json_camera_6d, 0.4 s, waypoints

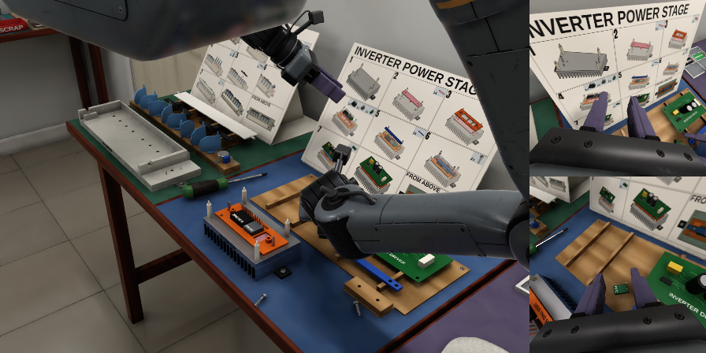R 117 67 946, 11 16 98, 99 7 -12, 42. L 149 -180 1073, 77 54 33, 1 51 -86, 34. Base. Camera 601, -1 -86 -51
{"right": {"position": [0.117, 0.067, 0.946], "rotation": [0.085, -0.985, 0.152, 0.990, 0.066, -0.123], "gripper": 0.042}, "left": {"position": [0.149, -0.180, 1.073], "rotation": [0.635, -0.669, -0.386, 0.012, 0.509, -0.861], "gripper": 0.034}, "base": [0.000, 0.000, 0.000]}

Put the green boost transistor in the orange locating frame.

{"right": {"position": [0.118, 0.096, 0.963], "rotation": [0.085, -0.985, 0.153, 0.990, 0.066, -0.124], "gripper": 0.042}, "left": {"position": [0.149, -0.180, 1.073], "rotation": [0.635, -0.669, -0.387, 0.012, 0.509, -0.861], "gripper": 0.034}, "base": [0.000, 0.000, 0.000]}
